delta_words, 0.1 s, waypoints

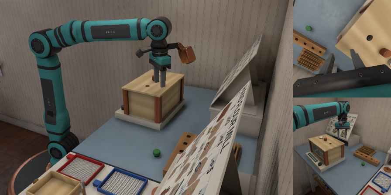R 48 385 945, 1 100 1, -40 -1 92, 47. Base. Camera 616, -1 44 90, 100 2 0

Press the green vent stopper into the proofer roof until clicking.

R left 10 down 20 near 87 tipnear 1 cw 9 B500500500
